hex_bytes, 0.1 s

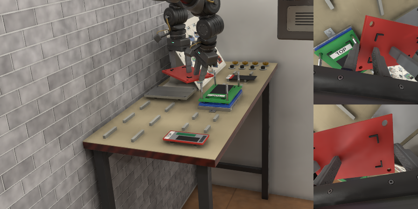R 61 430 1574, 3 100 -5, -47 6 88, 110. L 123 432 1458, -19 91 36, -43 -40 81, 27. Base. Camera 569, -3 35 94, 100 9 0

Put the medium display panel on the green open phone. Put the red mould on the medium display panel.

800800800800800800000800800800800800800C478028007FC
